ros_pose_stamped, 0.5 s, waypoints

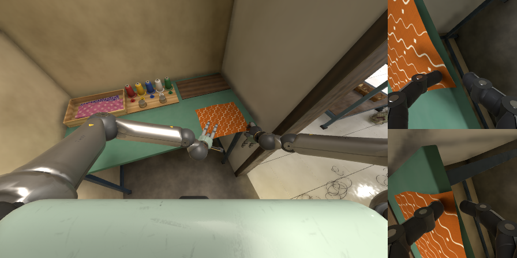R 554 -329 803, 71 -3 -71, -70 4 -71, 18, tips 0 -20 145, 23 98 133, 0 16 146, -23 99 132. L 483 -78 802, 61 -26 -75, -70 28 -66, 23, tips 0 21 145, 23 -102 129, 0 -20 147, -23 -103 129. Base. Head 0 56. Camera 123 -1 1460, 56 0 -83, 0 -100 0
right_pose: {position: {x: 0.5543, y: -0.3285, z: 0.8033}, orientation: {x: -0.636, y: 0.669, z: -0.276, w: 0.266}}
right_gripper: {position: 0.0183}
right_thumb: {thumb_x: 0.0000, thumb_y: -0.0196, thumb_z: 0.1447}
right_index: {index_x: 0.0230, index_y: 0.0981, index_z: 0.1331}
right_middle: {middle_x: 0.0000, middle_y: 0.0164, middle_z: 0.1460}
right_ring: {ring_x: -0.0230, ring_y: 0.0990, ring_z: 0.1324}
left_pose: {position: {x: 0.4829, y: -0.0784, z: 0.8019}, orientation: {x: -0.522, y: 0.776, z: -0.297, w: 0.193}}
left_gripper: {position: 0.0233}
left_thumb: {thumb_x: 0.0000, thumb_y: 0.0214, thumb_z: 0.1449}
left_index: {index_x: 0.0230, index_y: -0.1024, index_z: 0.1290}
left_middle: {middle_x: 0.0000, middle_y: -0.0196, middle_z: 0.1472}
left_ring: {ring_x: -0.0230, ring_y: -0.1028, ring_z: 0.1289}
base: {forward: 0.0000, left: 0.0000, turn_left: 0.000}
head: {pan: 0.001, tilt: 0.977}

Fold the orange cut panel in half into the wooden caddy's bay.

right_pose: {position: {x: 0.5544, y: -0.3284, z: 0.8032}, orientation: {x: -0.636, y: 0.668, z: -0.279, w: 0.269}}
right_gripper: {position: 0.0181}
right_thumb: {thumb_x: 0.0000, thumb_y: -0.0188, thumb_z: 0.1455}
right_index: {index_x: 0.0230, index_y: 0.1023, index_z: 0.1289}
right_middle: {middle_x: 0.0000, middle_y: 0.0174, middle_z: 0.1464}
right_ring: {ring_x: -0.0230, ring_y: 0.1023, ring_z: 0.1292}
left_pose: {position: {x: 0.4828, y: -0.0782, z: 0.8014}, orientation: {x: -0.521, y: 0.775, z: -0.302, w: 0.194}}
left_gripper: {position: 0.0000}
left_thumb: {thumb_x: 0.0000, thumb_y: 0.0092, thumb_z: 0.1405}
left_index: {index_x: 0.0230, index_y: -0.0975, index_z: 0.1342}
left_middle: {middle_x: 0.0000, middle_y: 0.0004, middle_z: 0.1398}
left_ring: {ring_x: -0.0230, ring_y: -0.0963, ring_z: 0.1342}
base: {forward: -0.0004, left: 0.0000, turn_left: -0.001}
